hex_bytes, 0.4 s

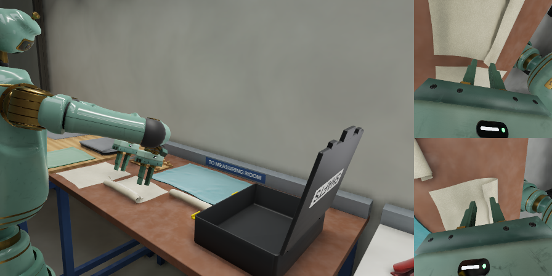R -233 450 1048, -20 93 -32, -56 -38 -74, 30. L -364 443 1175, -22 92 -31, -54 -38 -75, 27. Base. Camera 509, 1 24 97, 100 -4 0

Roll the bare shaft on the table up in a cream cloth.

78B84780C9CD9E5625ABB6647426BE970976581C04800800800
